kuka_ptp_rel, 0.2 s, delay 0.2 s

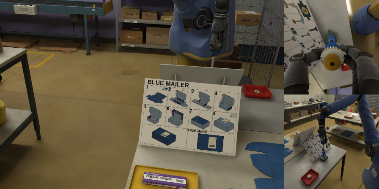R joints 1 134 5 124 -66 39 20, 517 -513 1045, -1 0 -100, -41 91 0, 40, tips 0 -32 176, 15 31 178, -15 31 178. Torso joints 500. Base. Camera 1492 -1712 1529, -72 52 -47, 57 82 2

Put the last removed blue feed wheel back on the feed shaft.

PTP_REL {A1 -0.91, A2 -1.08, A3 -0.43, A4 0.90, A5 0.71, A6 -2.02, A7 0.79}
GRIP(25.1)
